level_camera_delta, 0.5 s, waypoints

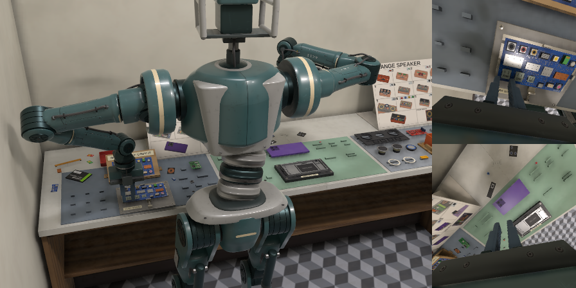R 264 712 1671, -1 100 1, 97 1 -24, 15. L -294 924 1306, 0 100 0, 96 0 27, 19. Base. Camera 953, 0 48 88, 100 -1 0

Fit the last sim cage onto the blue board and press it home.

R500501500 L500505501500500500496 B500500500
